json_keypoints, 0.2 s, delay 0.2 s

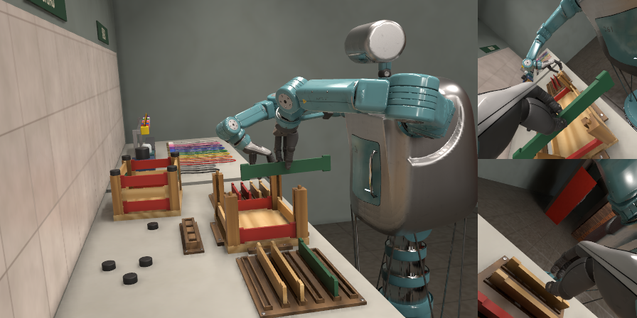R 383 -325 941, -10 1 -99, -99 1 10, 18, tips 15 30 124, 21 63 125, 4 64 125. L 417 134 1078, 0 -7 -100, -7 100 -7, 3, tips 15 -39 125, 21 -57 126, 4 -57 126. Base. Camera 735 1334 1338, -15 -97 -19, -98 17 -5
{"right": {"points": [395.9, -325.7, 1060.5, 402.4, -325.1, 939.2, 364.3, -324.7, 943.2], "thumb": [15.3, 30.3, 124.4], "index": [21.3, 63.5, 125.3], "middle": [3.9, 63.6, 125.3]}, "left": {"points": [417.0, 142.4, 1197.4, 416.2, 146.0, 1076.9, 417.9, 122.7, 1078.5], "thumb": [14.9, -38.9, 124.6], "index": [20.8, -57.1, 125.6], "middle": [3.7, -57.4, 125.6]}, "base": [0.0, 0.0, 0.000]}

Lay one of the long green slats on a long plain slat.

{"right": {"points": [394.3, -327.9, 1051.4, 400.9, -327.9, 930.0, 362.7, -328.1, 934.0], "thumb": [15.4, 30.0, 124.5], "index": [21.4, 63.7, 125.3], "middle": [3.9, 63.9, 125.3]}, "left": {"points": [473.5, 75.0, 1211.1, 472.4, 76.5, 1090.7, 486.0, 61.9, 1092.1], "thumb": [15.9, -51.9, 120.7], "index": [20.3, -49.9, 123.1], "middle": [4.0, -53.5, 123.9]}, "base": [0.1, 0.0, 0.000]}
